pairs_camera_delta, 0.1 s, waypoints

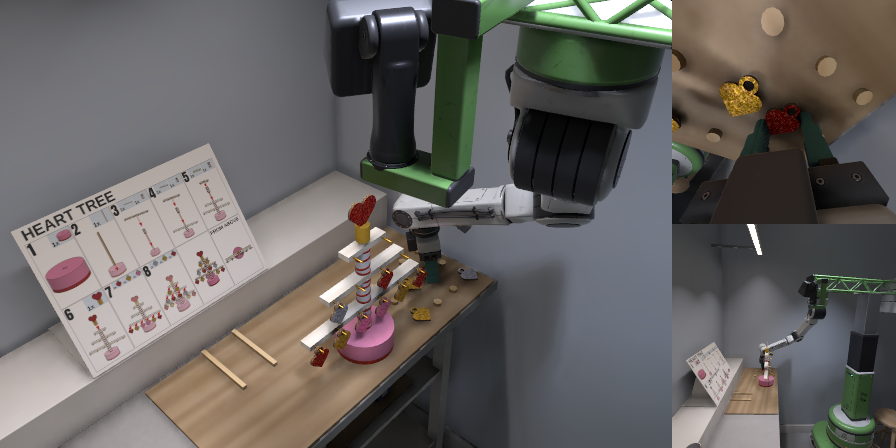R 225 111 1442, 18 80 58, -2 -58 81, 43. Base. Camera 962, -4 -81 -58

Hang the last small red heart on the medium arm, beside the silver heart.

position x=+0 y=+0 z=+0 rotation rx=+0.2 ry=+0.2 rz=+0.8 grip=-8 | base forward=+0 left=+0 turn_left=+0.0
